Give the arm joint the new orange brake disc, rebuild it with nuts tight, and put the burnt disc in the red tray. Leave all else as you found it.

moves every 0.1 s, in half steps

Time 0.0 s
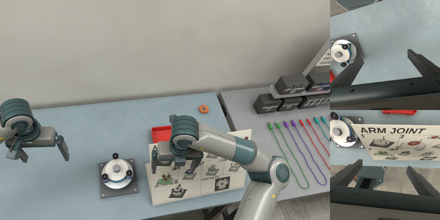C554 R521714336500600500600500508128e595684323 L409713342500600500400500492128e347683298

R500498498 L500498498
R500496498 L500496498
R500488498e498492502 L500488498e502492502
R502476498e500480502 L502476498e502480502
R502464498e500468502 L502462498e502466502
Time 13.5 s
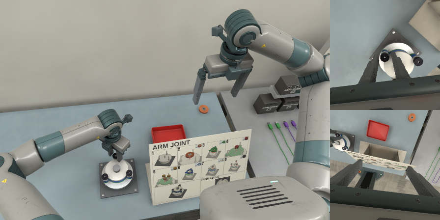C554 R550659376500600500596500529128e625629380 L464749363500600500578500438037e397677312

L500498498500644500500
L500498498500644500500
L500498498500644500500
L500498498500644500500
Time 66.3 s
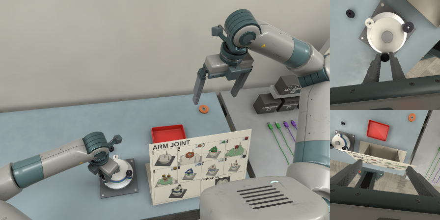C554 R550659376500600500596500529128e625629380 L456748340500600500588500452025e385679294

L500498498500356500500
L500498498500358500500e505524495
L500498498500358500500
L500496498500356500500
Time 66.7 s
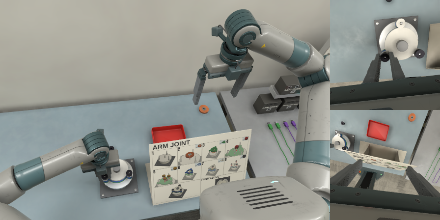C554 R550659376500600500596500529128e625629380 L456748340500600500594500534025e386683293

L502496498500356500500
L502496498500356500500e509524497
L500496498500358500500
L500494498500358500500
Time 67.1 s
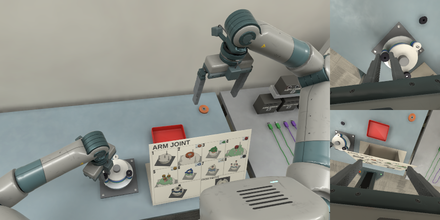C554 R550659376500600500596500529128e625629380 L456747340500600500536500593025e387688291

L500496498500368500500
L500496498500408502500
L500498498500452502500
hold
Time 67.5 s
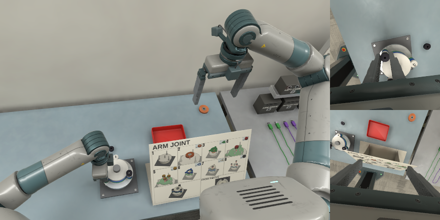C554 R550659376500600500596500529128e625629380 L456747340500600500486500599025e389691291

hold
hold
L501496496500504500500
L501486496500518500500
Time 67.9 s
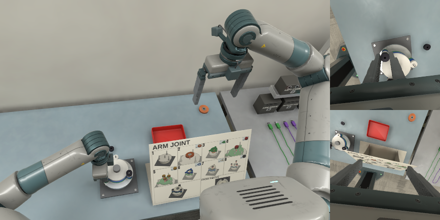C554 R550659376500600500596500529128e625629380 L456747340500600500487500599025e389692291

L499472496500540500500
L493460493500574500500e485460505
L484458485500602500500e476450496
L470474474500620500500
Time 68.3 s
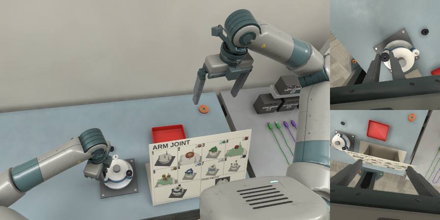C554 R550659376500600500596500529128e625629380 L455741339500600500531500595025e386686291

L458500464498626498500
L447530456500626498500e460466430
L442554451500626500500e461474422
L447570454500628500500e468484427
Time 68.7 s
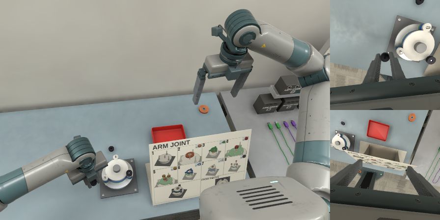C554 R550659376500600500596500529128e625629380 L446747332500600500588500548025e380680281

L456580462500630500500e480498440
L466586472500632500500e488506455
L475590479500630500500e495510473
L486584487500620500500
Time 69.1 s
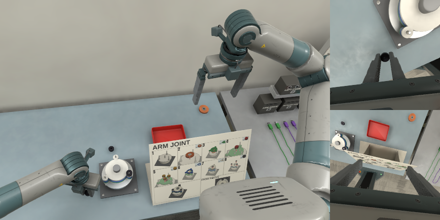C554 R550659376500600500596500529128e625629380 L440762327500600499596500474025e377680272

L495574493502604498500
L499556496502570498500
L501540496
L503522496500512500500
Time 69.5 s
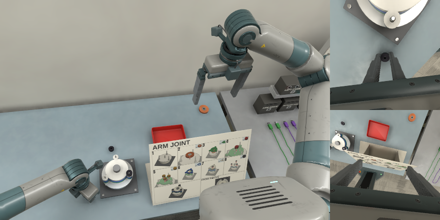C554 R550659376500600500596500529128e625629380 L439772327501600500579499439025e378683271

hold
hold
L500498500
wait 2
L500498498500500500515
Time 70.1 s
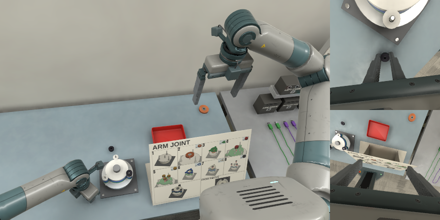C554 R550659376500600500596500529128e625629380 L439773327500600500579499439025e378684271

L502498498500500500513
hold
hold
L500492498502506500500
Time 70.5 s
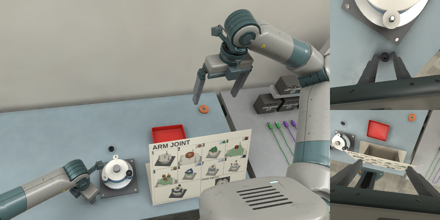C554 R550659376500600500596500529128e625629380 L439773327500600499579499439038e378684271

L500476498502520500500
L500448498500542500500
L502412500500572500500
L502382500500600500500e485430514
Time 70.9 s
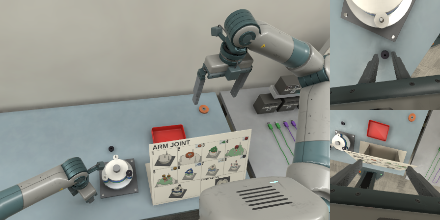C554 R550659376500600500596500529128e625629380 L439765327500600500564500423038e377679271

L504362501500620500500
L510356502500630502500
L525360506500638502500
L546376516498644500500
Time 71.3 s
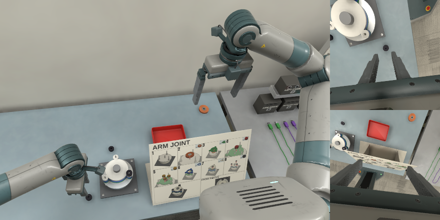C554 R550659376500600500596500529128e625629380 L440742328500600501495501400038e375666274

L572400529498648500500e528454596
L598426542498648500500e546462628
L619450549500644502500
L631470553500636502500
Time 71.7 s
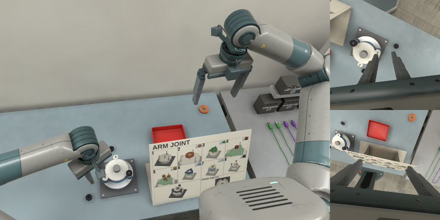C554 R550659376500600500596500529128e625629380 L455727334500600500420500440038e381660293

L635480554500628500500
L621490550500616500500
L597500537500598500500
L565522524500588500500
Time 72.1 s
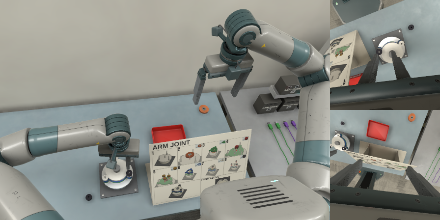C554 R550659377500600500596500529128e625629380 L476725343499600500400499506038e396659316

L534556512500586498500e526528525
L514588502500592498500
L504606499500596498500
L500600498502584498500
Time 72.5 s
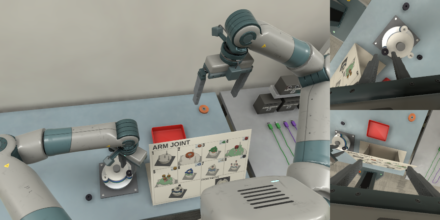C554 R550659376500600500596500529128e626629380 L480736345500600499414500550038e400666319

L500576498502556498500
L500548498502530500500
L500524498
hold
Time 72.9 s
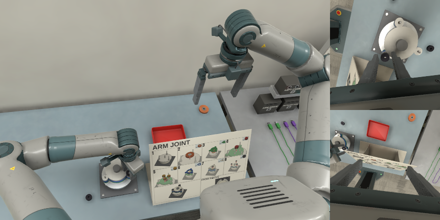C554 R550659376500600500596500529128e626629380 L480749345500600500435500576038e401671318

hold
hold
L498498498500452500462
L498498498500404500500
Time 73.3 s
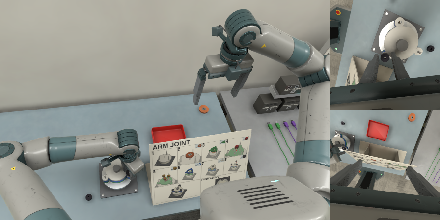C554 R550659376500600500596500529128e626629380 L480749345500600500434500575035e401672318

L500498498500368500500
L501498496500358500500
L501498496500356500500
L501498496500356500500e500530490
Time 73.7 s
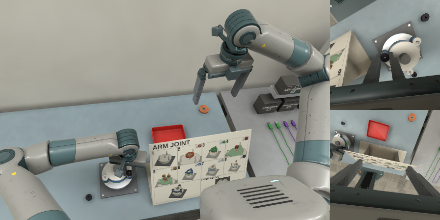C554 R550659377500600500596500529128e626629380 L480749345500600500400500500024e401678316

L501498496500356500500
L501498496500356500500
L501498496500356500500
L501498496500356500500
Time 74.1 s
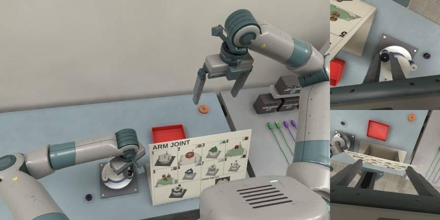C554 R550659377500600500596500529128e625629380 L480749345500600500434500425024e401683314

L501498496500356500500
L500498498500356500500
L500498498500356500500
L500498498500356500500
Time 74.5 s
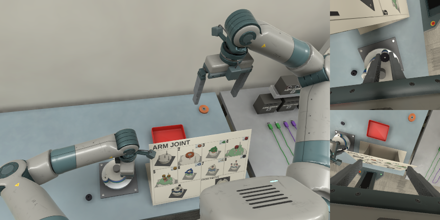C554 R550659376500600500596500529128e625629380 L480749345500600500514500401024e402690312

L500498498500356500500
L500498498500354500500
L500498498500350500500
L500496498500348500500
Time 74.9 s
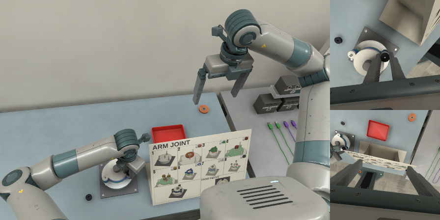C554 R550659376500600500596500529128e625629380 L480749345500600500578500437024e405697309

L500496498500348500500
L500496498500348500500
L500496498500348500500
L500496498500350500500
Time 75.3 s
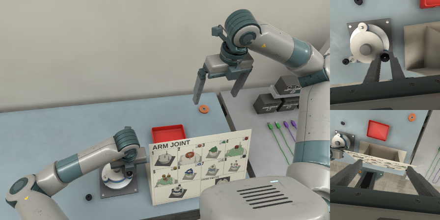C554 R550659376500600500596500529128e625629380 L480749345500600500594500533024e408706307

L500496498500350500500
L500496498500352500500e526538488
L498496498500368500500e517522493
L498496498500412500500
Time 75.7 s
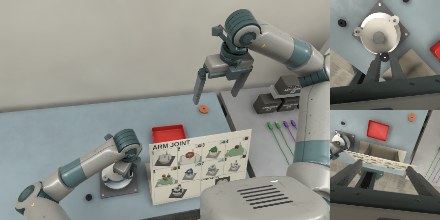C554 R550659376500600500596500529128e625629380 L480749345500600500536500593024e413713304

L498496498500470500515e490482508
L500496498500544500513e461428528
L498498498500598500500e451406534
L498498498500632500500
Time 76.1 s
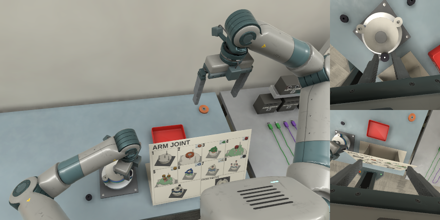C554 R550659376500600500596500529128e625629380 L480749345500600501543500590037e408705307

L499500496498646500500
L501498496498650500500
L500498498500650500500
L500498498500650498500
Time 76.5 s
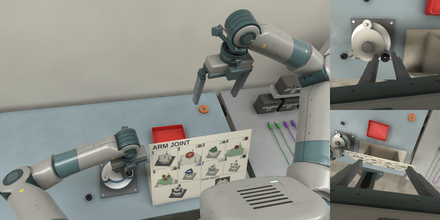C554 R550659376500600500596500529128e625629380 L480749345499600500597501525037e404696311

L500498498500648498500
L500498498500646498500e486454512
L501498496500644500500
L500498498500644500500
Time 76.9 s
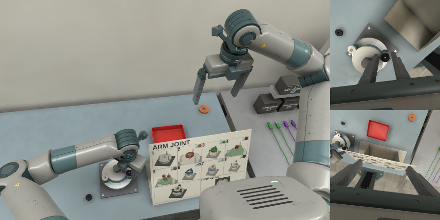C554 R550659376500600500596500529128e625629380 L480749345500600500581500442037e402688313

L500498498500644500500
L500498498500644500500
L500498498498644500500
L500498498498644500500
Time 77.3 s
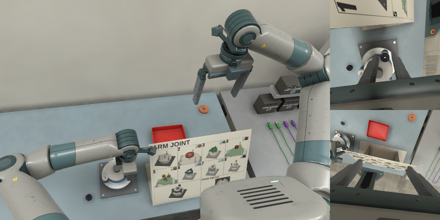C554 R550659376500600500596500529128e625629380 L480749345500600500509500400037e401682315

L500498498500642500500
L500498498500642500500e494462511
L500498498500644500500
L500498498500644500500
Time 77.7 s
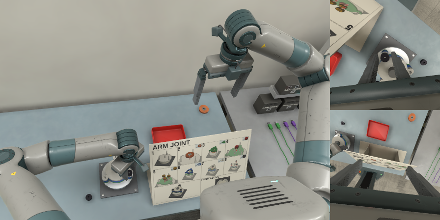C554 R550659376500600500596500529128e625629380 L480749345500600500431500427037e401676317

L500498498500644500500
L500498498500644500500
L498498498500644500500
L500498498500644500500e502462513
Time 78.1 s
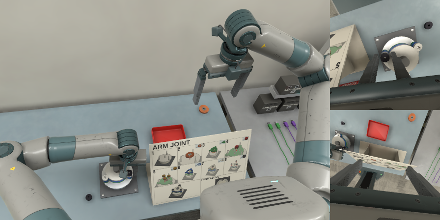C554 R550659376500600500596500529128e625629380 L480749345500600500400500494037e400671318

L500498498500644500500
L500496498500630500500
L500498498500588500500
hold
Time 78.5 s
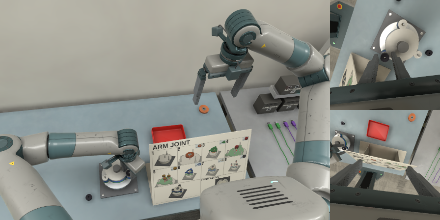C554 R550659376500600500596500529128e625629380 L480749345500600500427500568037e401665320

hold
hold
hold
L500498498500452500463
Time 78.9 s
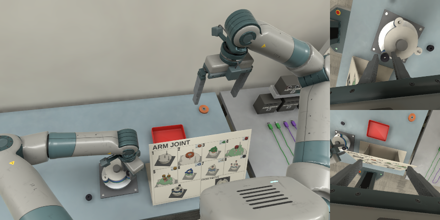C554 R550659376500600500596500529128e625629380 L480749345500600500435500576037e401665320

L500498498500404500500
L499498496500370500500
L499498496500360500500
L499498496500356500500e500532490
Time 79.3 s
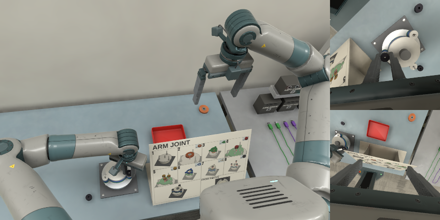C554 R550659377500600500596500529128e625629380 L480749345500600500402500522025e400669319

L501498496500356500500
L501498496500356500500
L501498496500356500500
L501498496500356500500e502532490
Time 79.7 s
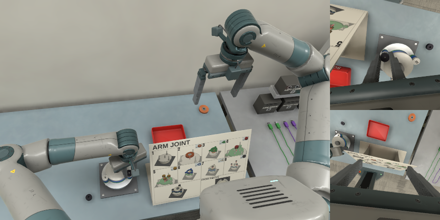C554 R550659376500600500596500529128e626629380 L480749345500600500420500440025e400675317

L501498496500356500500
L501498496500356500500
L501498496500356500500
L500498498500356500500e504532490
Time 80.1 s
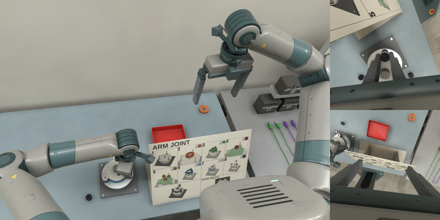C554 R550659376500600500596500529128e626629380 L480749345500600500492500400025e401681315

L500498498500356500500
L500498498500356500500
L500498498500356500500
L500498498500356500500
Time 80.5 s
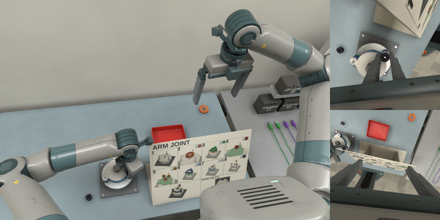C554 R550659376500600500596500529128e626629380 L480749345500600500562500422025e402687313

L500498498500356500500
L500498498500354500500
L500498498500352500500e510536488
L500498498500350500500
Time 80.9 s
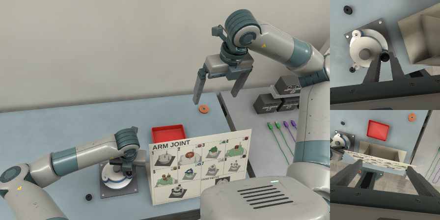C554 R550659376500600500596500529128e626629380 L480749345500600500600500507025e404694311

L500498498500350500500
L500498498500350500500
L500498498500350500500
L498498498500360500500
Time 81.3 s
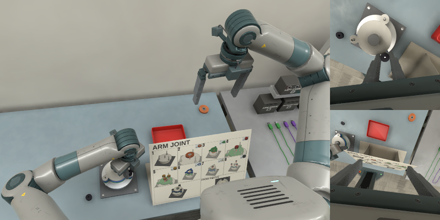C554 R550659376500600500596500529128e626629380 L480749345500600500557500582025e407701308

L498498498500402500500
L498498498500460500515
L498498498500538500512
L500498498500600500500
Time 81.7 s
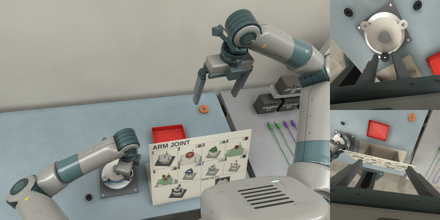C554 R550659376500600500596500529128e626629380 L480748345500600500526500596037e408705307

L500500498500636500500
L500498498500648500500e478448519
L500498498500650500500
L500498498500650500500
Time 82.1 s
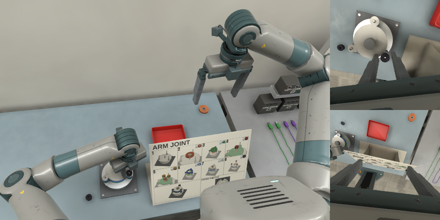C554 R550659376500600500596500529128e625629380 L480749345500600500583500555037e405697310

L501498496500648498500
L501498496500646498500
L500498498500644498500
L500498498500644500500
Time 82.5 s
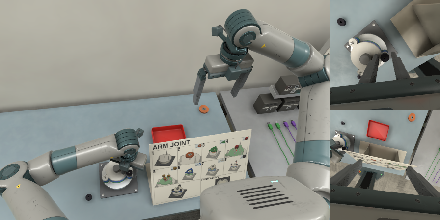C554 R550659376500600500596500529128e625629380 L480749345500600500592500461037e403690312

L500498498500644500500
L500498498500644500500e491456515
L500498498500644500500
L498498498500644500500
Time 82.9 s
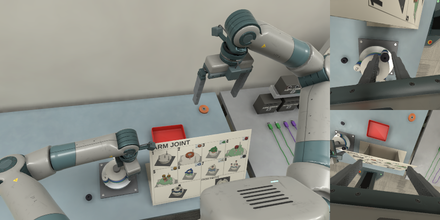C554 R550659376500600500596500529128e625629380 L480749345500600500531500405037e401683315

L498498498498644500500
L500498498498644500500
L500498498500644500500
L500498498500644498500
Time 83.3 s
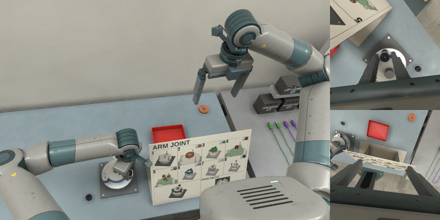C554 R550659376500600500596500529128e625629380 L480749345500600500448500414037e401677316

L500498498500644500500
L500498498500644500500e500462512
L501498496500644500500
L500496498500644500500
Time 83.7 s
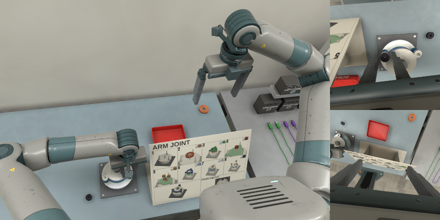C554 R550659376500600500596500529128e625629380 L480749345500600500404500473037e400671318

L500498498500644500500
L500498498500644500500
L500498498500630500500
L500498498500588500500
